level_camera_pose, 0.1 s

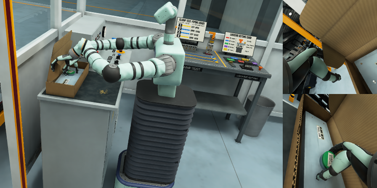R -368 731 1567, -1 100 0, -73 -1 -68, 72, tips 13 -5 104, 18 79 105, 3 79 105. L -370 605 1313, -17 98 -5, 96 18 21, 53, tips 13 -7 105, 17 -73 105, 3 -72 105. Base. Camera 1676, 7 46 88, 99 -15 0
R408683642499600500427499432072t500500500i500500500m500500500 L407651578483598495596518521053t500500500i500500500m500500500 B500500500

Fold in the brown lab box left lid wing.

R408684642500600500427500432064t500508502i500496501m500498501 L408652585475597497596525513052i500501500
